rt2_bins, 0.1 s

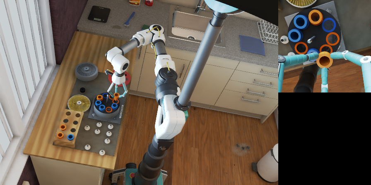R 271 -316 167, 0 0 -100, -83 -55 0, 31, tips 0 -22 198, 19 11 199, -20 11 199. Base. Camera 388 827 1610, -14 -62 -77, -99 5 14

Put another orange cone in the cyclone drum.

0 128 128 128 128 128 128 231 128 128 128 128 128 128 128 128 128 128 128 128
